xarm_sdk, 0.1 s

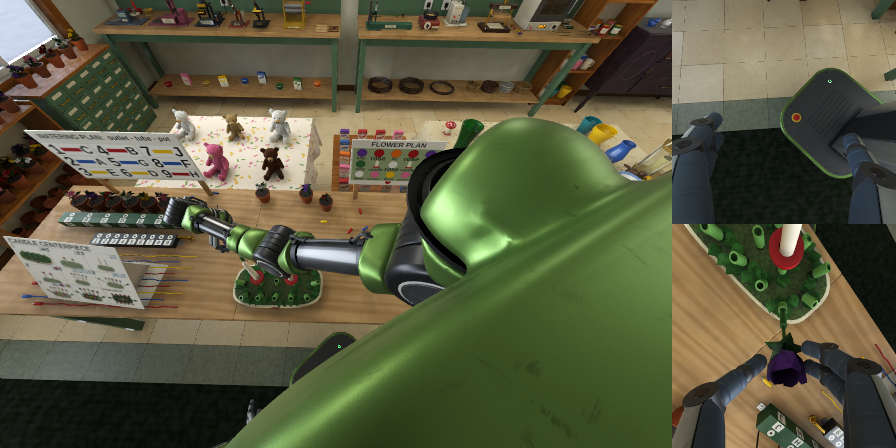R 662 -19 1047, -13 9 -99, -17 98 12, 37, tips 0 -27 145, 12 27 147, -12 27 146. L 160 231 705, 30 -34 -89, -78 -62 -3, 126, tips 0 75 145, 12 -74 147, -12 -74 147. Base. Head -42 57. Camera 110 -53 1810, 39 -36 -85, -67 -75 1
right.set_servo_cartesian([662.2, -19.0, 1047.1, 173.3, -6.4, -169.3])
right.set_gripper_position(252)
right.move_thumb(0.0, -27.5, 145.1)
right.move_index(11.5, 26.9, 146.7)
right.move_middle(-11.5, 27.1, 146.5)
left.set_servo_cartesian([159.7, 230.6, 705.5, -178.3, -27.1, -52.5])
left.set_gripper_position(850)
left.move_thumb(0.0, 75.2, 145.4)
left.move_index(11.5, -74.1, 146.5)
left.move_middle(-11.5, -74.1, 146.5)
base.move(0.0, 0.0, 0.0)
head.move(-41.8, 57.3)

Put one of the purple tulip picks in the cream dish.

right.set_servo_cartesian([660.0, -18.3, 1040.4, 173.3, -6.4, -169.3])
right.set_gripper_position(151)
right.move_thumb(0.0, -18.9, 142.5)
right.move_index(11.5, 19.1, 144.8)
right.move_middle(-11.5, 20.1, 144.5)
left.set_servo_cartesian([159.6, 230.6, 705.6, -178.3, -27.2, -52.5])
